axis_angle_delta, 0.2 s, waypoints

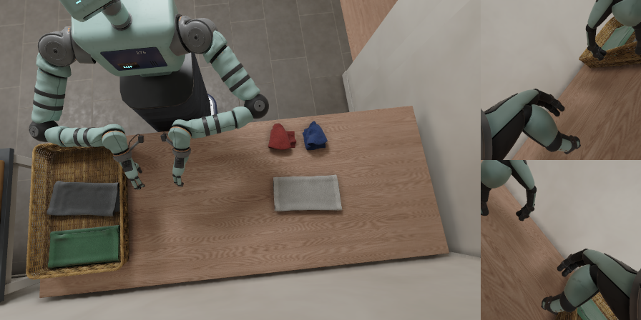R 479 -72 158, 24 4 -97, 96 16 24, 50, tips 12 8 105, 18 71 105, 3 70 105. L 484 89 158, 24 -5 -97, -95 20 -24, 49, tips 13 -8 105, 18 -70 106, 3 -70 106. Base. Camera 649 323 1186, -20 1 -98, 9 100 -1

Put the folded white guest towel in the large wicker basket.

right position: 0.0 0.1 0.0; rotation: -1.00 -0.09 -0.01 0.1; gripper: 5.0; thumb: 0.0 0.0 0.0; index: 0.0 0.0 0.0; middle: 0.0 0.0 0.0
left position: 0.0 0.1 0.0; rotation: -1.00 -0.05 0.05 0.1; gripper: 4.9; thumb: 0.0 0.0 0.0; index: 0.0 0.0 0.0; middle: 0.0 0.0 0.0
base: 0.0 6.5 0.0
